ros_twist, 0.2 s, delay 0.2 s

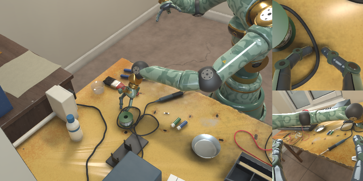R 346 -86 240, 7 99 -7, 92 -9 -37, 83, tips 0 -50 96, 0 49 97. L 574 179 10, 48 28 -83, 52 -86 1, 11, tips 0 10 97, 0 -12 97. Camera 545 890 792, -3 -72 -70, -99 11 -7

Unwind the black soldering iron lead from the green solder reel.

right_twist: {linear: {x: 0.000, y: 0.000, z: 0.000}, angular: {x: 0.00, y: 0.00, z: 0.00}}
right_gripper: {position: 0.083}
right_thumb: {thumb_x: 0.000, thumb_y: 0.000, thumb_z: 0.000}
right_index: {index_x: 0.000, index_y: 0.000, index_z: 0.000}
left_twist: {linear: {x: 0.000, y: 0.000, z: 0.000}, angular: {x: 0.00, y: 0.00, z: 0.00}}
left_gripper: {position: 0.000}
left_thumb: {thumb_x: 0.000, thumb_y: -0.016, thumb_z: -0.003}
left_index: {index_x: 0.000, index_y: 0.016, index_z: -0.004}
